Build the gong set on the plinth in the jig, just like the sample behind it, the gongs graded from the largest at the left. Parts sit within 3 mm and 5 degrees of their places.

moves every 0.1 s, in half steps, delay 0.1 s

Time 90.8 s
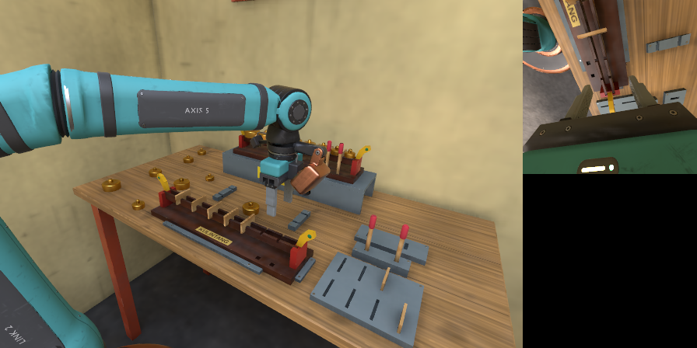C524 R519586392500600500556500583066

R628492438
R625500437
R625508437
R626516439
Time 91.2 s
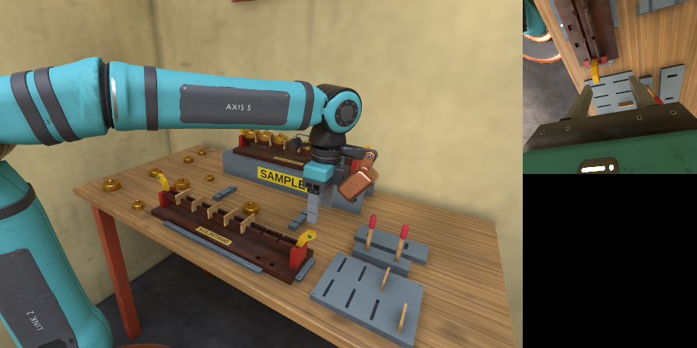C524 R538586383499600500556500583066

R624528440
R619542442
R611558445
R598574453
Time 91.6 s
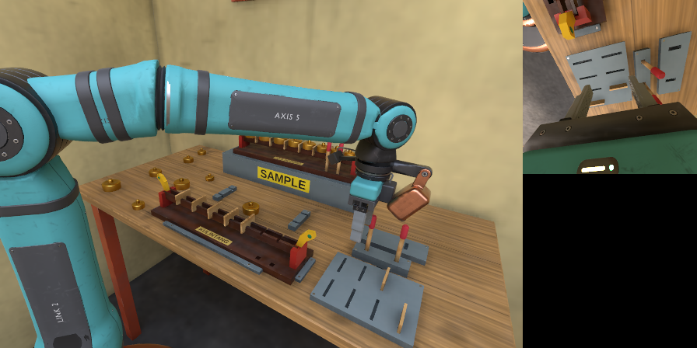C524 R561592372499600500556500583066

R574586466
R549586477
R525574487
R510554493
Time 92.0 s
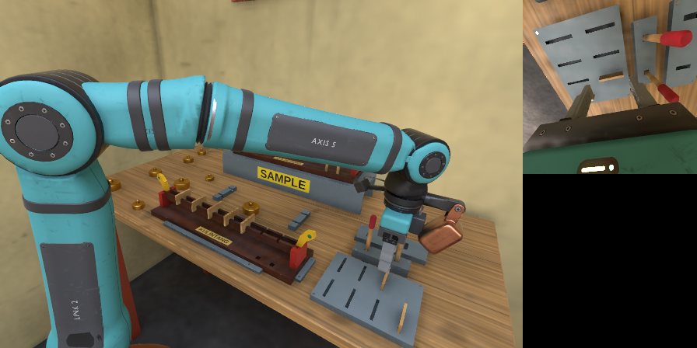C524 R571606368500600500556500583066

R502532499
hold
hold
hold
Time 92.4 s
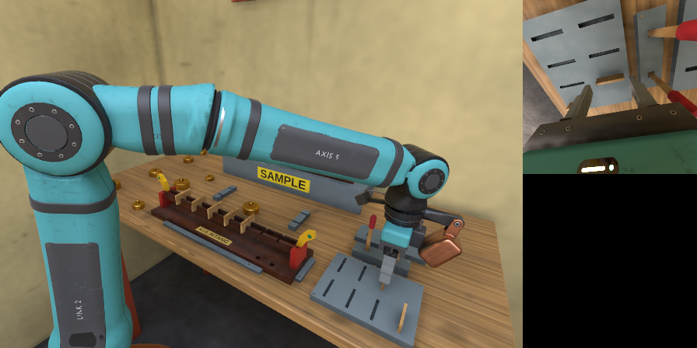C524 R572610368500600500556500583066

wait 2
R497506499
R497516499
R497524499
R498528501
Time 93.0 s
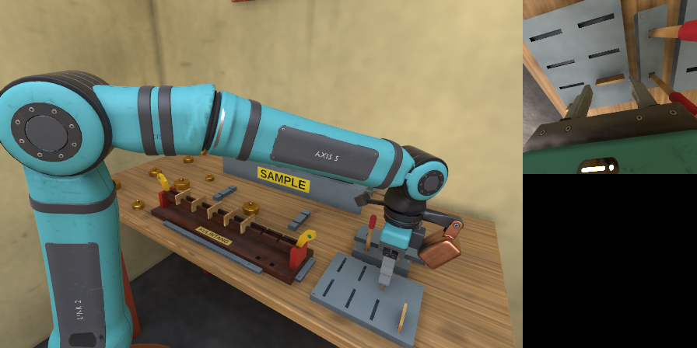C524 R572612367500600500556500583066

R498526501
R498520501
R498512501
hold
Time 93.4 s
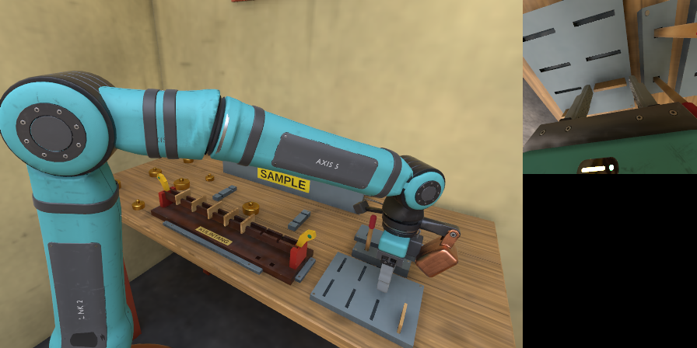C524 R572616367500600500556500583066

hold
R497498499500500500460
R497498499500500500460
R497498499500500500460
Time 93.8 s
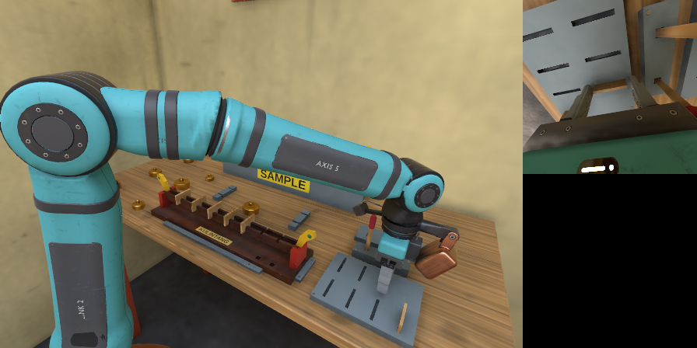C524 R572617367500600500556500583055

R498498501500500500490
R498494501500500500490
R498480501500500500490
R496460502
R490432502
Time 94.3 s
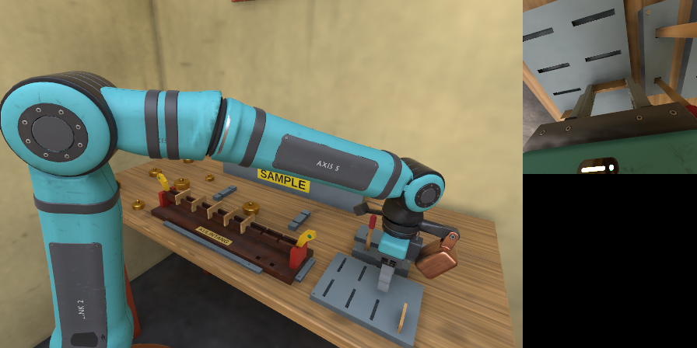C524 R572615367500600500556500583055

R481408506
R461390517
R439384526
R416392538
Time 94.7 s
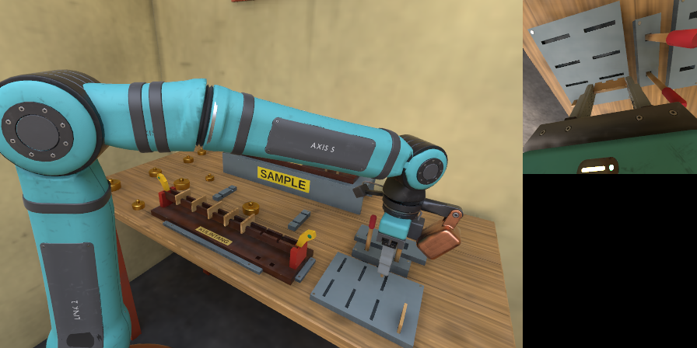C524 R568601369500600500556500583055

R399404544
R384422550
R375438554
R370456556
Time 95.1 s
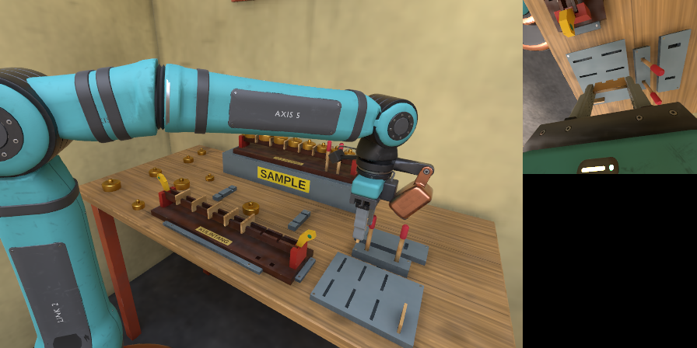C524 R552586376500600500556500583055

R366470558
R364488559
R362502560
R366524558
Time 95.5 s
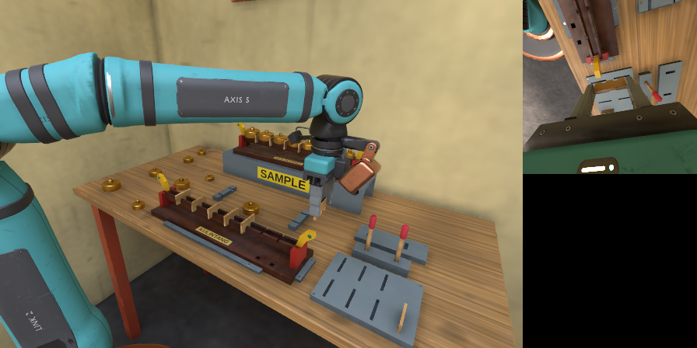C524 R530581386501600499556500583055

R373544553
R395566543
R418578533
R450576521
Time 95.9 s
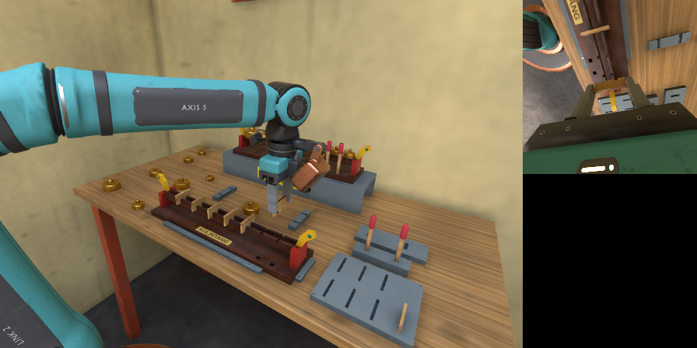C524 R510588394500600499556500583055

R474564511
R488540503
R496520500
hold
